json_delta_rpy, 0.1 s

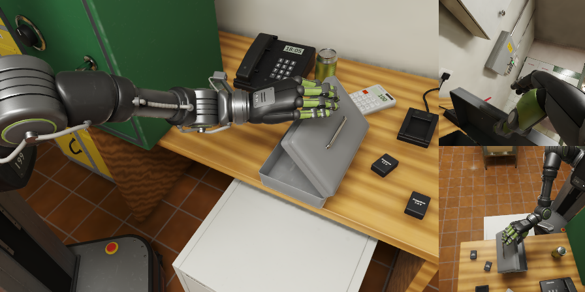R 702 -40 195, 78 8 -62, 60 -33 72, 72, tips 17 5 113, 25 93 112, 6 94 114, -11 93 111, -28 90 94. Camera 511 -547 665, 0 68 -73, 98 -13 -12

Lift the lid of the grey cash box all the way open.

{"arm": {"position": {"x": 1.1, "y": -7.1, "z": -0.2}, "rotation": {"roll": 3.1, "pitch": 2.1, "yaw": -0.6}, "grip": 0.75, "thumb": {"thumb_x": 0.0, "thumb_y": 9.5, "thumb_z": -0.5}, "index": {"index_x": 0.0, "index_y": 1.1, "index_z": -0.5}, "middle": {"middle_x": 0.0, "middle_y": 2.7, "middle_z": 0.0}}}
